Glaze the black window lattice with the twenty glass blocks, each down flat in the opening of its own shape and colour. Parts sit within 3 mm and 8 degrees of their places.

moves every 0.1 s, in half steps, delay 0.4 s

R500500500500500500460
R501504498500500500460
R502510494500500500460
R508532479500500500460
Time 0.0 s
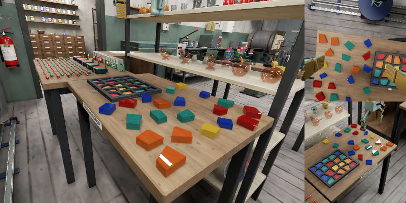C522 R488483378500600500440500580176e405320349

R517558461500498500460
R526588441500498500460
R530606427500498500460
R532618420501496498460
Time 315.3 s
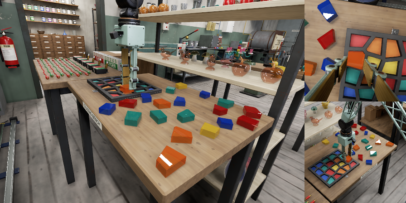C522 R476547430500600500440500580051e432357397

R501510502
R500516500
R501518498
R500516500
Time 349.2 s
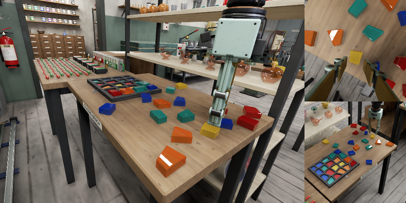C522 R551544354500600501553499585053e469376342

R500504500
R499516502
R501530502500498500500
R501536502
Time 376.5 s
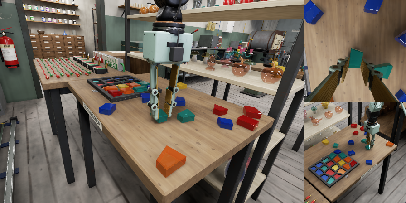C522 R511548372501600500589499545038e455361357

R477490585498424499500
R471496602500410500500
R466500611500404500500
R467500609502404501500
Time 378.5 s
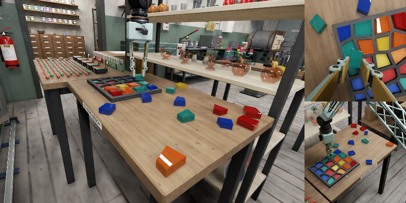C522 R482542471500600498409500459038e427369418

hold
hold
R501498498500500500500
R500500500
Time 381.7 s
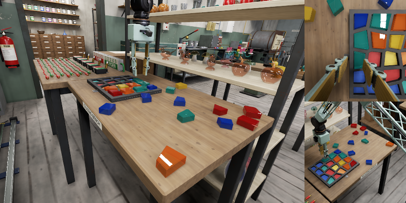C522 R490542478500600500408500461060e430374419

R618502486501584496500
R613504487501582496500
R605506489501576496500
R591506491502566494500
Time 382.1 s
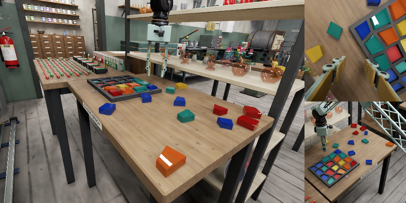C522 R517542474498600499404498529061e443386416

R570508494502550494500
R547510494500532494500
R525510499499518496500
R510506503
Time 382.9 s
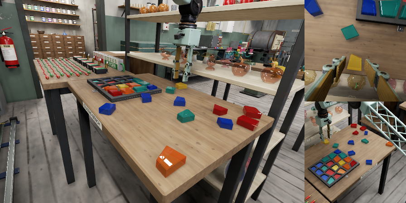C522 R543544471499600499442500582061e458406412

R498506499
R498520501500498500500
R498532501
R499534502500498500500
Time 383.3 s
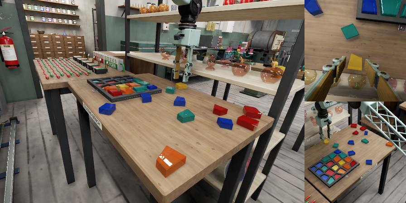C522 R543545471500600500442500582061e458405412

R500526500500498500495
R500518500
R500510500
hold
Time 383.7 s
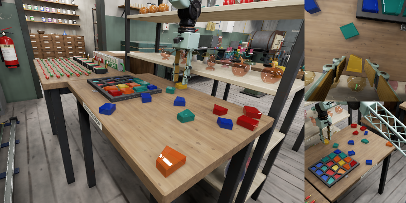C522 R543550471500600499441500581061e458408412

hold
R500500500500500500486
hold
hold
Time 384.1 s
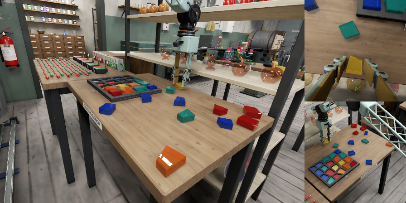C522 R543553471500600499441500580056e459410413

hold
hold
R500502500502500501490
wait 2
R500480500
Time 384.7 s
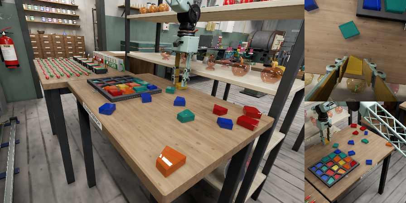C522 R543553471500600500441500580048e459410413

R498458499
R492446498500496500500
R482454497498490499500
R457466491498476499500
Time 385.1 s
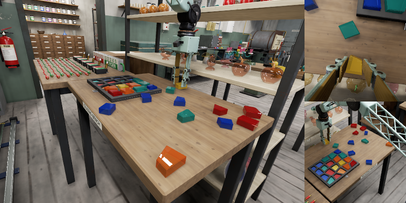C522 R543552471500600500441500580048e459409412

R429476485500458500500
R402488480499442502500
R383496475497432503500
R374498475497428503500
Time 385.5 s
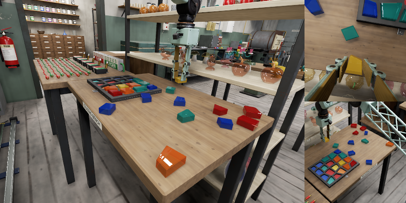C522 R538542470501600500433500575048e455398411

R372498474497426503500
R373498472495426505500
R373498472495424505500
R374500475497424505500
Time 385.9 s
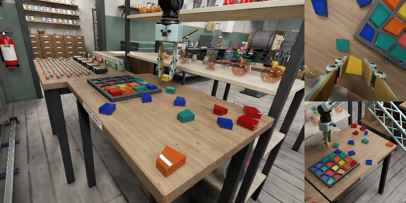C522 R515541466502600501406502535048e443379410

R376500475497428505500
R384506475497432505500
R396510478497438505500
R422516483497452505500
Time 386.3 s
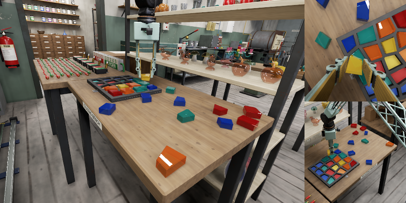C522 R487541460503600501402503479048e429365410

R443522489497468505500
R469522494498482506500
R486518498499492504500
R496510499499496502500
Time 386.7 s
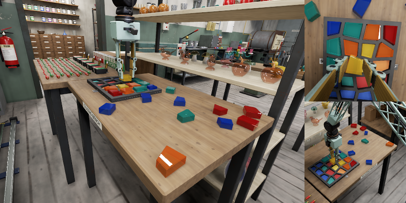C522 R465543456502600501421502438048e420358412

hold
R500500500
hold
R500502500
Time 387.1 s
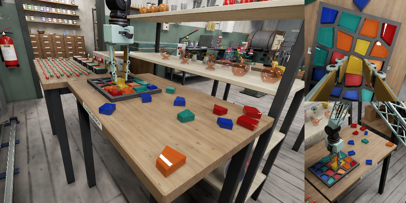C522 R460547455500600500428500431048e420359414

R500510500
R499518502
R499520502
R498514499
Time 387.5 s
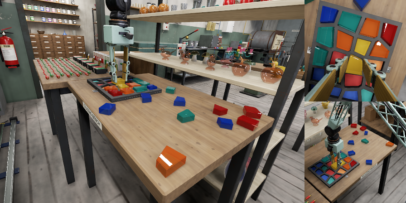C522 R460547455500600500428500431048e420360414

R500506500
hold
R500502500500502500500
hold
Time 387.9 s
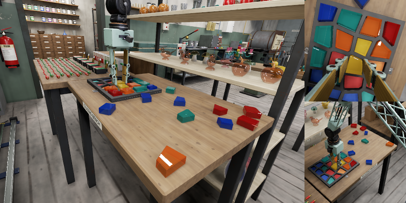C522 R460551455500600500427500431048e421362416

R500502500500500500500
hold
hold
R500500500
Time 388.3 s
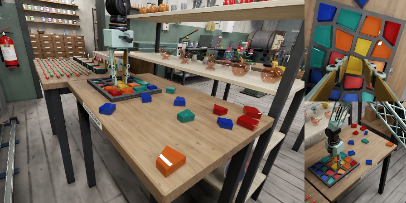C522 R460551455500600500427500431048e421362415

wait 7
R500500500500500500510
R500500500500500500508
hold
hold
hold
R500492500
R500478500
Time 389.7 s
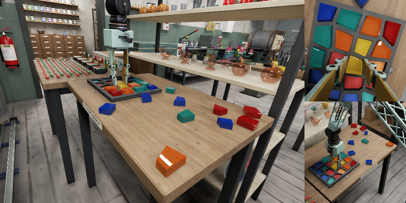C522 R460551455500600500427500431056e421362415

R503468497
R508466494500500500503
R530474481
R557482466
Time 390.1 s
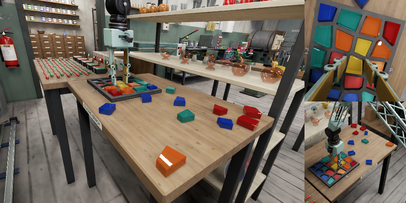C522 R460549455500600500427500432057e421361415

R584490448
R602496436499502502500
R612500429
R615502425
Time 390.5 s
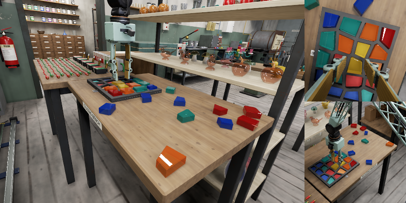C522 R469542450500600500427500431060e422357409

R615500425499502498500
R619500426
R617502426499502496500
R615502425
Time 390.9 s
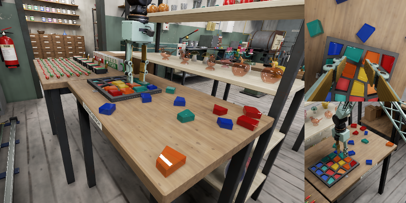C522 R493542434498600501427499432060e436361397

R617500426
R617500428
R617502428497502495500
R619502426
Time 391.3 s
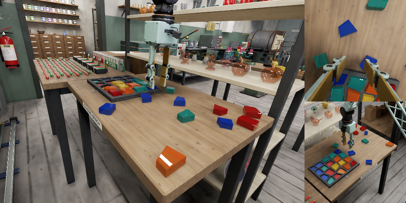C522 R514542420498600501426499433060e449367385

R617502426499502496500
R617502426
R619502428
R619502428
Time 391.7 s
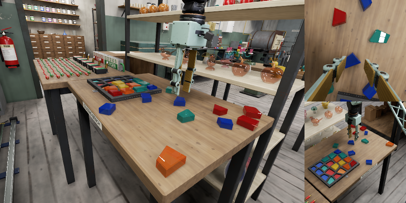C522 R543542402498600500425499434060e461376373

R612504431
R602506436500502494500
R584508450
R562510463
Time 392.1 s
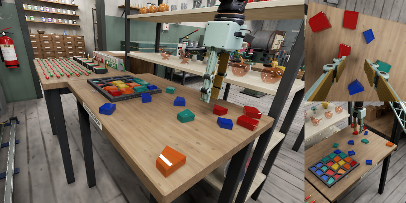C522 R564542388498600501425499434060e473389362

R539510477
R522510489
R509506498
R502502501
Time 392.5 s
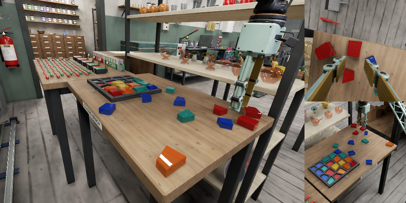C522 R582543376498600501424499435060e481403354

hold
hold
R501516502498502499500
R501532504
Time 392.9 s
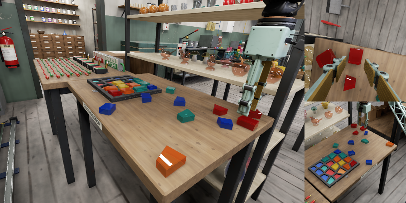C522 R585544374500600501424500435060e482405354

R501538504
R500530500500500500494
R500520500
R500514500
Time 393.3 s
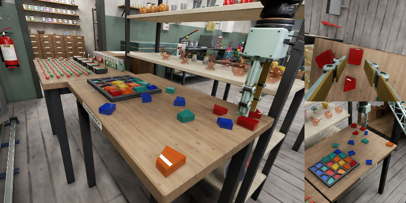C522 R585549375500600500424500435060e483407355

hold
hold
hold
R498500499500500500485
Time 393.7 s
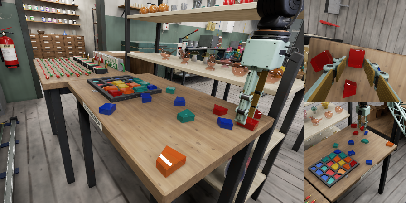C522 R585553375500600500424500435054e484411355

hold
hold
hold
hold
hold
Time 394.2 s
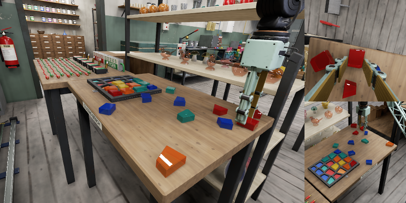C522 R585553375500600500424500435047e484410355

R500480500
R499458502
R495444505500504500500
R487452511500512500500
R466468528500530500500
R442478547499546502500
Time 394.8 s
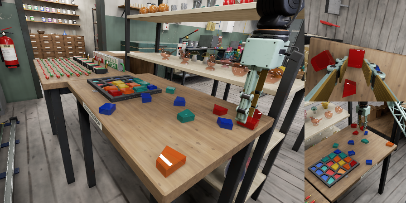C522 R585547375500600500424500436046e483407355

R424490558498558501500
R416494565499566502500
R413498568499570502500
R413498568501570504500
